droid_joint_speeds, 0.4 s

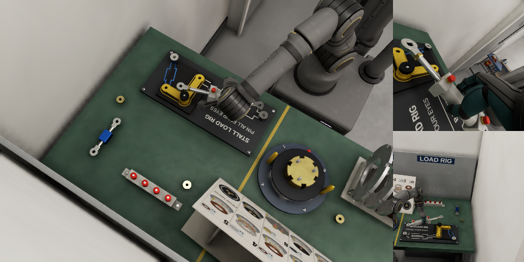R joints 31 18 11 97 -27 94 144, 345 -203 111, 1 0 -100, -94 -35 0, 25, tips 14 20 104, 19 57 105, 3 58 105. Torso joints 522. Base. Camera 790 -76 1066, -30 -14 -94, -53 85 4

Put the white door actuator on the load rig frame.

[0.09, -0.20, -0.14, 0.46, 0.27, -0.14, 0.41, 0.88, 0.000, 0.000, 0.000, 0.000, 0.000, 0.000, 0.000, 0.000, 0.000, 0.000, 0.000, 0.000, 0.000]
